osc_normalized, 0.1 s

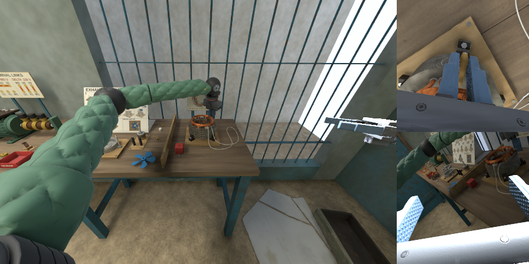R 603 -254 302, 20 98 -7, 93 -21 -29, 110. L 917 191 108, 15 -1 -99, -44 -90 -5, 11. Camera 137 36 493, 80 26 -54, 31 -95 1

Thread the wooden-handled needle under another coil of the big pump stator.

[0.000, 0.000, 0.000, 0.000, 0.000, 0.000, -1.00, 0.000, 0.000, 0.000, 0.000, 0.000, 0.000, 0.57]
